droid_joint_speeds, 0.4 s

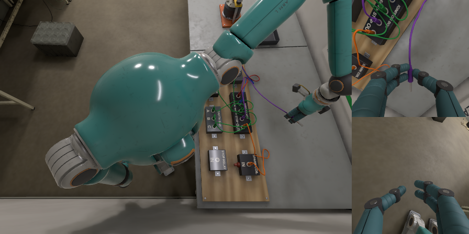R joints 21 -1 123 24 92 42 20, -128 -315 360, -67 8 -74, -38 82 43, 17, tips 0 -18 145, 12 16 146, -12 16 146. L joints 28 132 -37 127 118 -51 -75, 298 445 942, 0 -2 -100, 1 100 -2, 5, tips 0 12 145, 12 -9 146, -12 -11 146. Torso joints 452. Base. Camera 243 -46 1580, -32 18 -93, 59 81 -5

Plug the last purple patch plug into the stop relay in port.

[0.00, 0.00, 0.00, -0.01, 0.00, 0.00, 0.00, 0.87, 0.000, 0.000, 0.000, 0.000, 0.000, 0.000, 0.000, 0.000, 0.000, -0.01, -0.40, 0.52, -0.28, 0.54, -0.54, 0.50, 1.00, 0.000, 0.003, 0.003, 0.000, 0.000, 0.000, 0.000, 0.000, 0.002, 0.000, 0.000, 0.000, 0.000]
